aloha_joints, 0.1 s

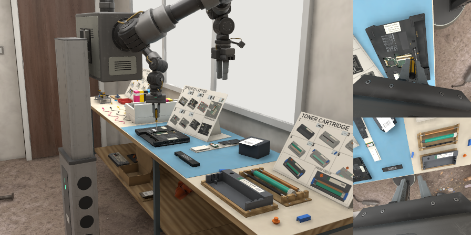R joints 128 40 -124 123 -69 20 -12, 449 -291 1242, 0 0 -100, 0 -100 0, 30. L joints 85 38 -126 113 -54 -18 -136, 412 283 954, 1 0 -100, -89 45 -1, 14. Torso joints 932. Base. Camera -498 -1609 1457, 47 85 -24, 88 -48 0
[1.489, 0.666, -2.199, 1.974, -0.950, -0.315, -2.376, 0.12, 2.236, 0.699, -2.158, 2.144, -1.197, 0.345, -0.204, 0.27, 0.932, 0.000, 0.000, 0.000]

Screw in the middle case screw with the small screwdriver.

[1.484, 0.664, -2.203, 1.969, -0.946, -0.317, -2.391, 0.00, 2.236, 0.697, -2.157, 2.142, -1.197, 0.347, -0.204, 0.27, 0.931, 0.000, 0.000, 0.000]
